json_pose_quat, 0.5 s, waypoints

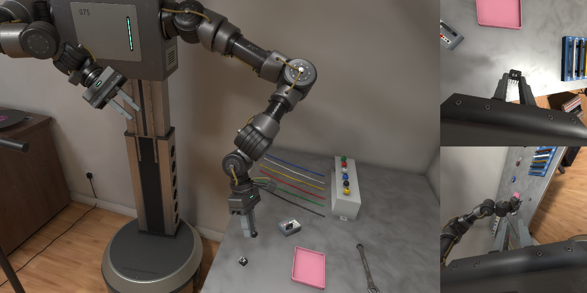R 367 172 419, 17 80 -57, 45 -58 -68, 20. L 417 515 95, 33 27 -91, 89 -40 20, 22. Camera 1018 501 727, -85 -12 -51, -16 99 3
{"right": {"position": [0.367, 0.172, 0.419], "rotation": [0.426, -0.869, -0.172, -0.181], "gripper": 0.020}, "left": {"position": [0.417, 0.515, 0.095], "rotation": [0.020, -0.809, -0.546, -0.215], "gripper": 0.022}}

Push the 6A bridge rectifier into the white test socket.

{"right": {"position": [0.356, 0.183, 0.390], "rotation": [0.482, -0.867, 0.091, -0.091]}, "left": {"position": [0.404, 0.449, 0.135], "rotation": [-0.017, -0.815, -0.383, -0.435], "gripper": 0.016}}
